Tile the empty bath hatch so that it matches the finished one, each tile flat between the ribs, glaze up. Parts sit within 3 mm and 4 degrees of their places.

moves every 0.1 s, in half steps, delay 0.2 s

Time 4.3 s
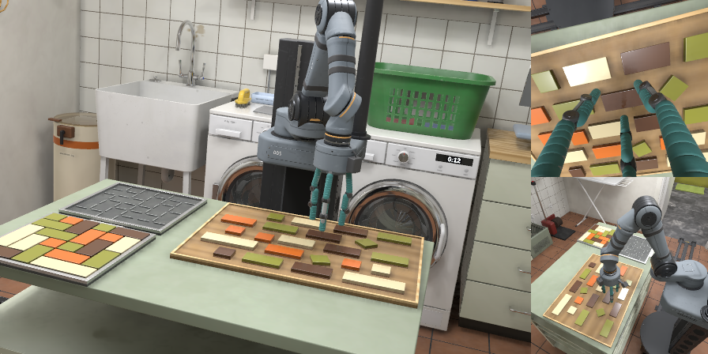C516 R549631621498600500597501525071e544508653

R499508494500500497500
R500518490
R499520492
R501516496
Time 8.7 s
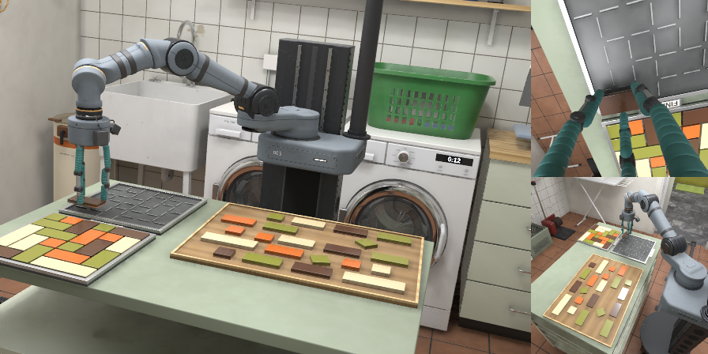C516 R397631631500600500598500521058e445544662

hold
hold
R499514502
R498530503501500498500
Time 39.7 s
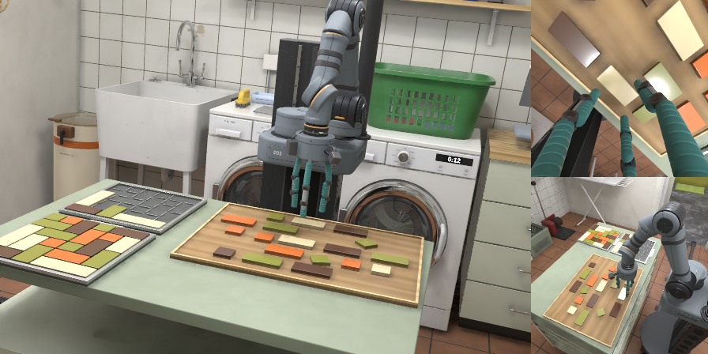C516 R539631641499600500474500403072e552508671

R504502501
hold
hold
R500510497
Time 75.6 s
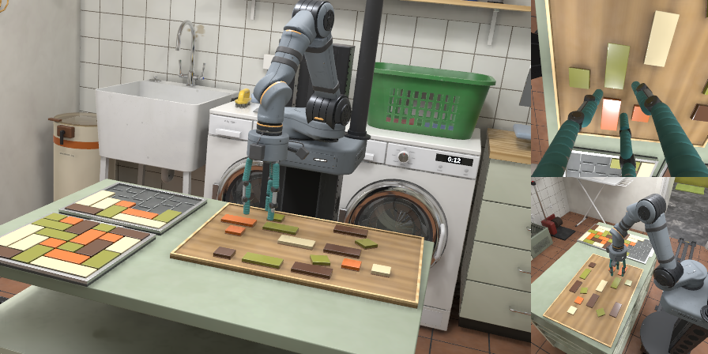C516 R511629624499600499557500418061e533511657

R604500477
R606500478498504499500
R606502478498504499500
R604502477498504499500
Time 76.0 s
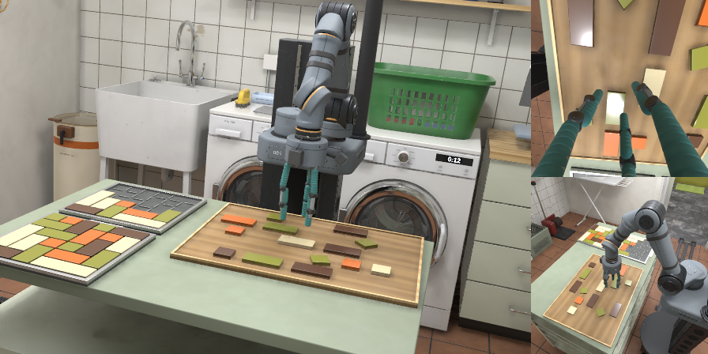C516 R534629620499600500555500416061e547511657

R604504477500504500500
R601506478500504500500e561520494
R586510484e551520494
R564512489500502497500e535516494
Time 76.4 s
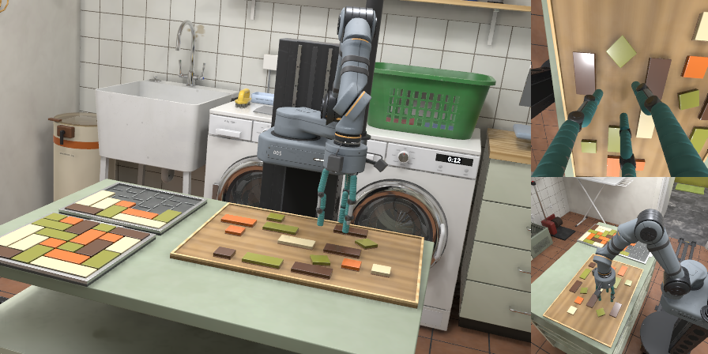C516 R558630615499600500552500415061e560513656

R537512491
R521510493
R510506497498500499500
R503502500
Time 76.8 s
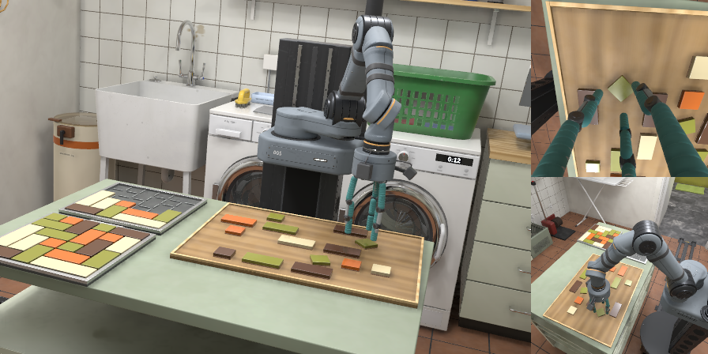C516 R573632612500600500550501414061e569518653

hold
hold
R498510499
R500518497500498500500
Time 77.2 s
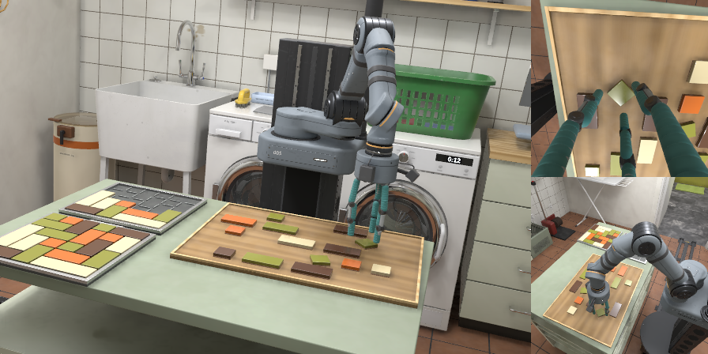C516 R574633612500600500550500414061e569518653

R501518498
R501512498498498499460
R499506502500500500460
R499504502500500500460
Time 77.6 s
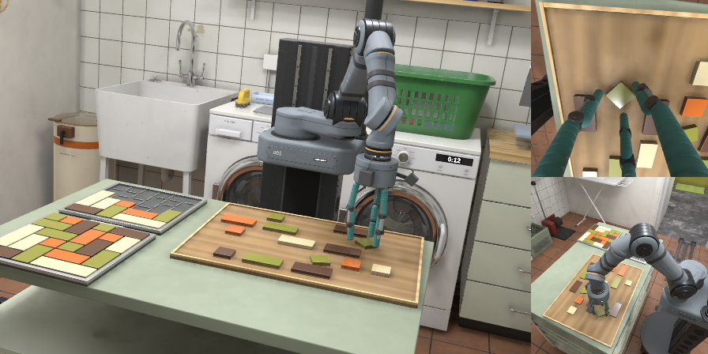C516 R574636611500600500551500414061e570520652

R500502500500500500460
R500500500500500500460
R500500500500500500490
R498498499500500500490
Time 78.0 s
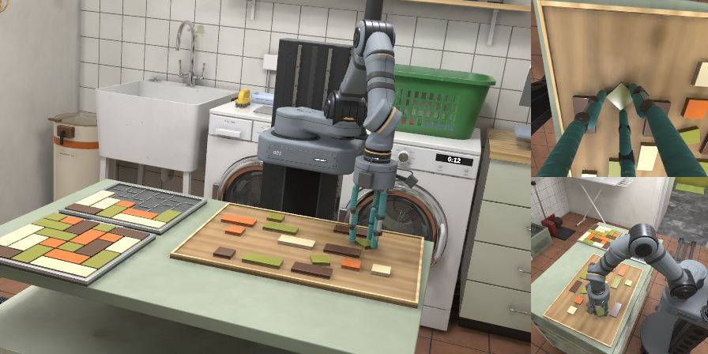C516 R574637611500600500551500414049e569520651

R494486501500498500490
R489470501
R468466508500496500500
R442470513500492500500
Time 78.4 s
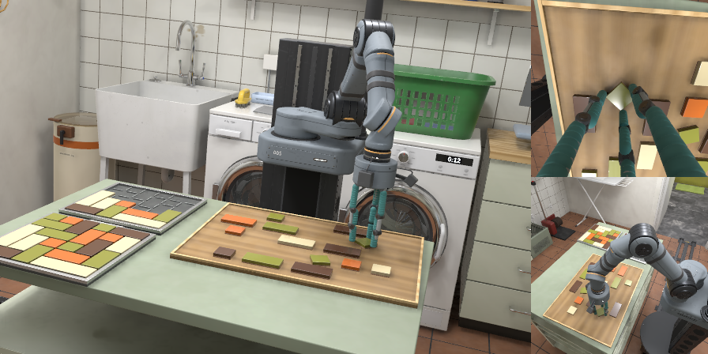C516 R573636611500600500552500414048e569519652

R418480517500488500500
R401486519502486501500
R393492523502486501500
R393494523502486501500
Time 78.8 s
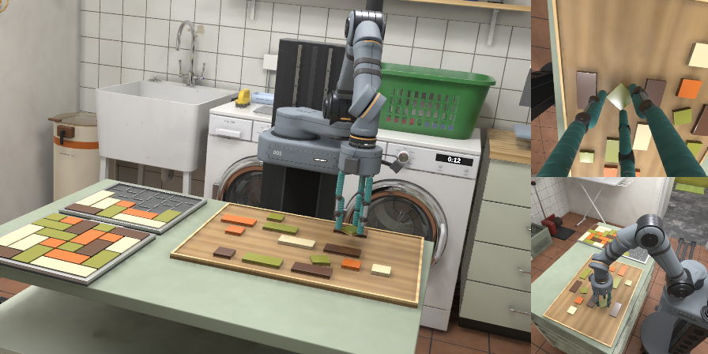C516 R561629614500600499557499418048e562514656

R393498523502486501500
R394500522502484501500
R394500522502484501500
R393500523502486501500
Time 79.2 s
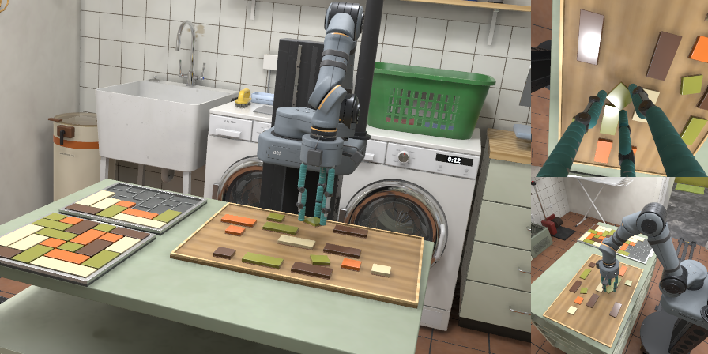C516 R535628619500600499567499425048e545510658

R394500522500486500500
R393500520500484500500
R393500520500484500500
R394500522500486503500
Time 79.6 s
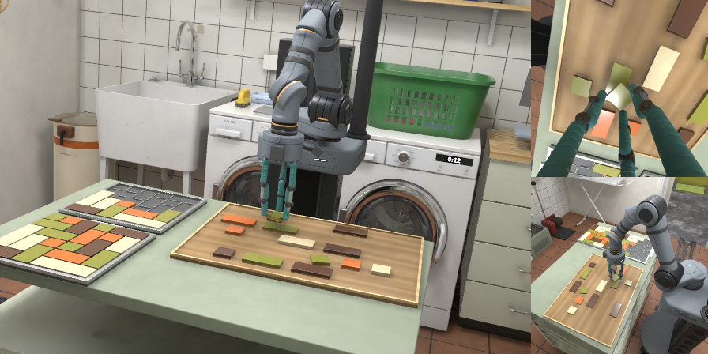C516 R515628624500600500574500433048e534510658

R396500523500486503500
R393500523500486500500
R392500522500486500500
R394500522500484503500e436516504
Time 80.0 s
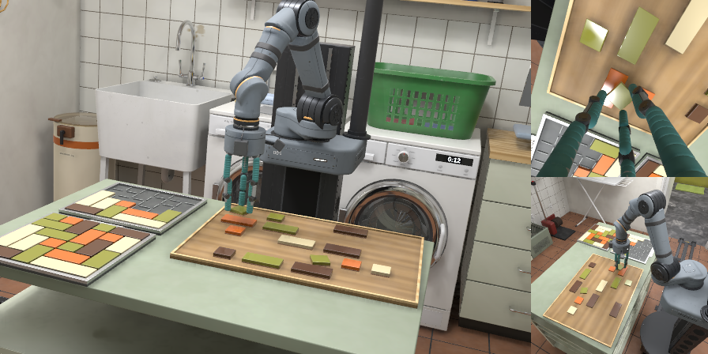C516 R491628629500600500581500442048e519511658

R394500522500484503500e439518506
R394500522499486502500
R393502523499486502500
R392504522499484502500
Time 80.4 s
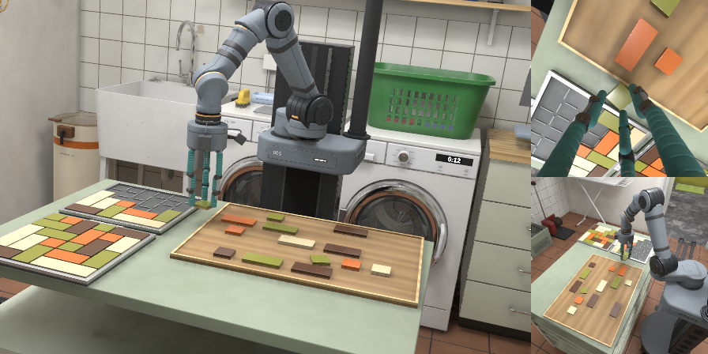C516 R468628634500600500588500452048e503514658

R394506522499484502500
R400510521499486502500
R415514518499488502500
R435516512499492502500
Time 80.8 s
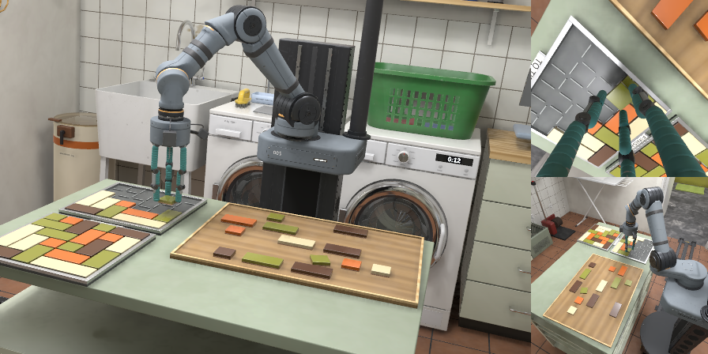C516 R444629639500600500593500462048e486519660

R458516508500494503500
R479514504
R492508501
hold
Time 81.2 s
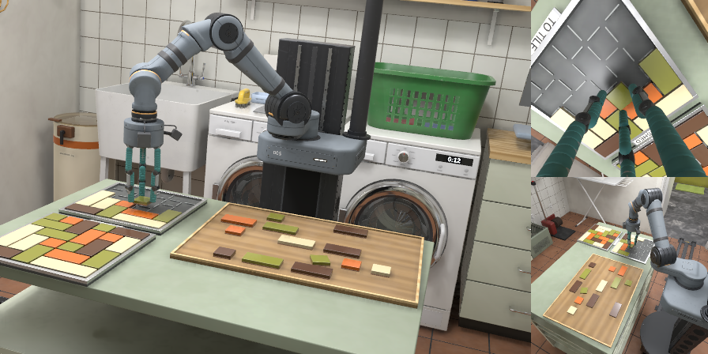C516 R429633642500600501595500469048e473526661

R500500500
hold
hold
R503508500500502500500
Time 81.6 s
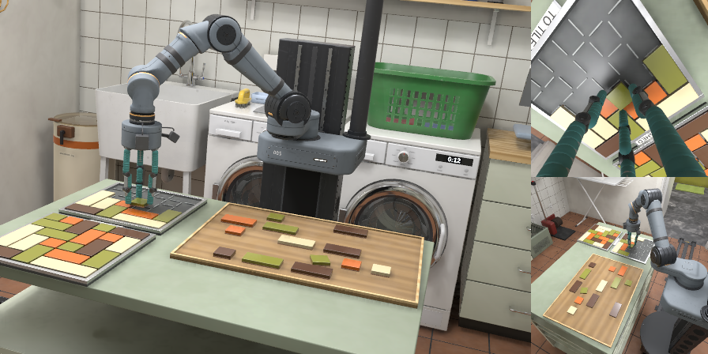C516 R428633642499600501595501469048e473526661

R503516500500506500500
R501516498
R498512499500502500510
hold
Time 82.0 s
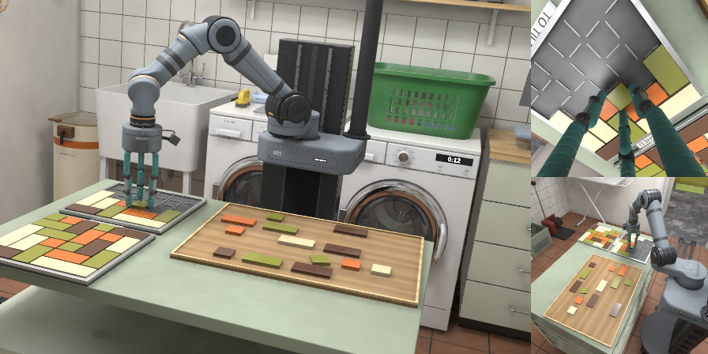C516 R428635642499600501594501467048e472527661

hold
hold
R502498501
R506488499
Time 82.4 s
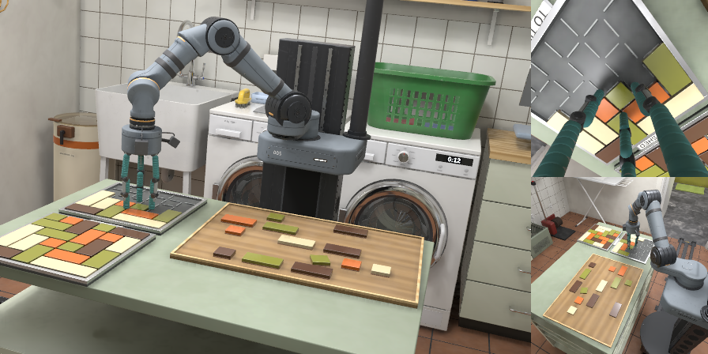C516 R428636642499600501594501466058e472527660

R514476498500500500513
R535474497500502500500
R558476494500506500500
R583482491500508500500
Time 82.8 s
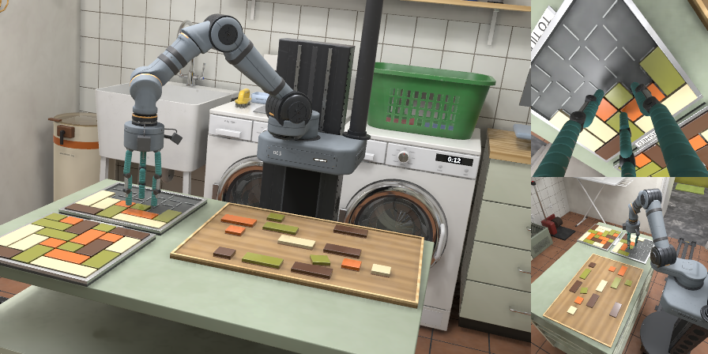C516 R430633642499600500594501466059e474525661

R603488492501510498500
R611492491501510498500
R611496488501510498500
R610498489501510498500
